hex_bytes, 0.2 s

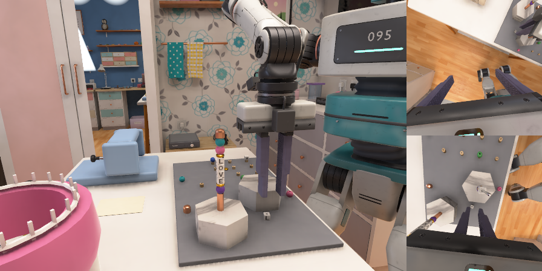R 127 223 441, 0 100 0, 99 0 12, 25. L 402 12 319, 0 100 0, -63 0 78, 128. Base. Camera 1078, -1 25 97, 100 2 0

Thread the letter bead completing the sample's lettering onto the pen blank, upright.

7FC7BC8EA80E81797CCED800800800800800800000800800800
